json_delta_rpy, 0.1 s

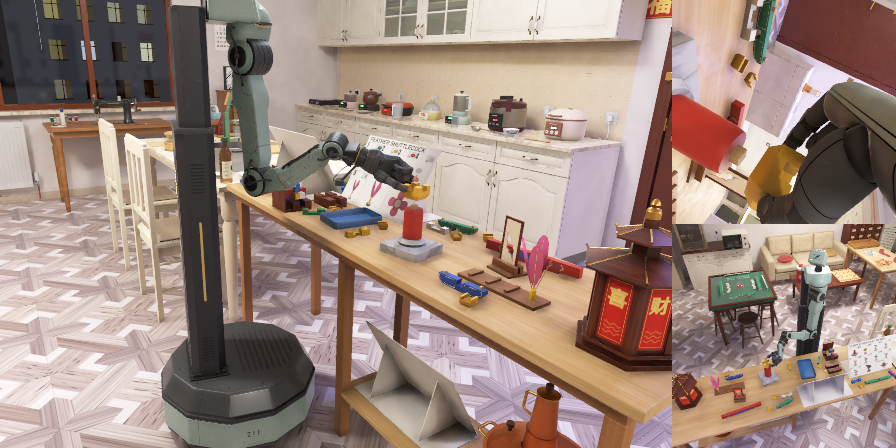R 477 -405 201, 37 -87 -32, 90 42 -13, 32, tips 20 21 148, 20 93 150, 8 52 79, -13 50 69. Base. Camera -231 -1714 556, 32 89 -31, 94 -33 2

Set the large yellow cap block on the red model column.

{"arm": {"position": {"x": 0.0, "y": 2.4, "z": -3.5}, "rotation": {"roll": -0.5, "pitch": -0.2, "yaw": 0.0}, "grip": 0.15}}
